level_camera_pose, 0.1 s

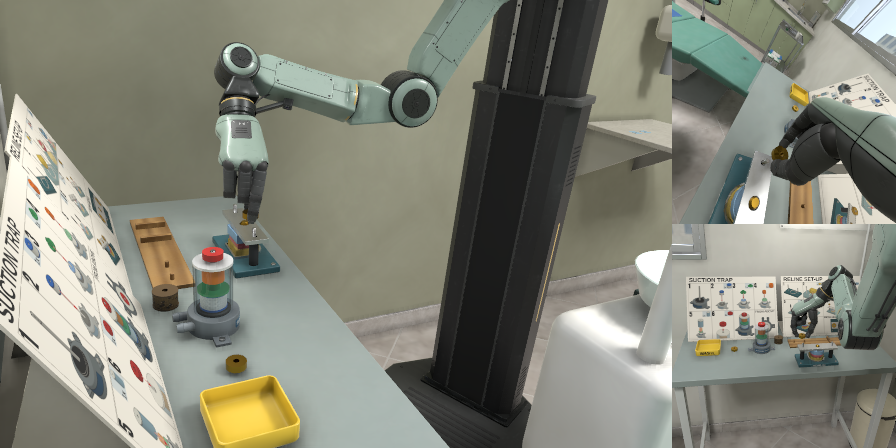R -127 378 950, 0 100 -1, 22 -1 -98, 12, tips 20 34 149, 21 76 150, 8 54 76, -13 51 67. Base. Camera 1325, 3 38 92, 100 -7 0
R468595487500600499522499402012t500500500i500500500m500500500r500500500 B500500500

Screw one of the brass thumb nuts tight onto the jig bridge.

R463594499500600500517500402000t500509498i501491498r500501500
